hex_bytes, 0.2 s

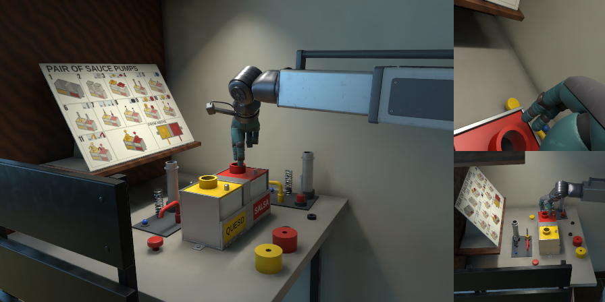R 28 227 923, 0 100 1, -2 -1 100, 51, tips 15 13 122, 24 79 123, 5 79 123, -8 29 68, -17 31 60. Base. Camera 388, -1 22 98, 100 3 0

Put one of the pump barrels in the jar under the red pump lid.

63D8E07677FE7FFA436E880180C80480080080080D7F98027FC80080C80180680F800800800
